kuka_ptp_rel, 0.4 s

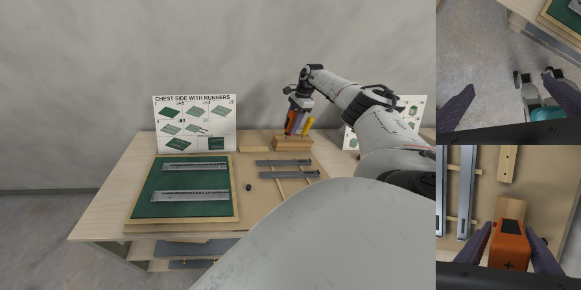R joints 78 74 -71 39 -97 92 -89, 385 -723 939, 0 1 -100, 80 -60 0, 62. L joints 120 58 -84 119 -59 109 -112, 330 240 1146, 0 0 -100, 0 -100 0, 128. Torso joints 383. Base. Head -39 41. Camera 135 -53 1360, 59 -47 -66, -63 -78 0

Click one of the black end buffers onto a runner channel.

R: PTP_REL {A1 -0.17, A2 0.36, A3 0.11, A4 2.45, A5 0.17, A6 0.28, A7 2.08}
